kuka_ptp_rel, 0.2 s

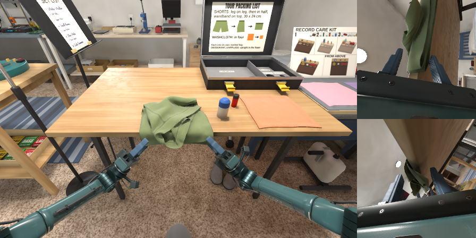R joints 38 35 -74 65 -143 -63 -105, 540 -114 752, 51 70 49, 69 0 -72, 57. L joints 28 32 -56 66 20 61 -96, 532 122 749, 51 -70 50, 69 -1 -72, 57. Torso joints 247. Base. Head 0 38. Camera 116 0 1187, 79 0 -62, 0 -100 0

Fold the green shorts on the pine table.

R: PTP_REL {A1 -1.52, A2 3.29, A3 0.46, A4 6.63, A5 2.11, A6 4.60, A7 -0.51}
L: PTP_REL {A1 -2.45, A2 3.10, A3 0.71, A4 6.91, A5 1.75, A6 -5.31, A7 0.29}
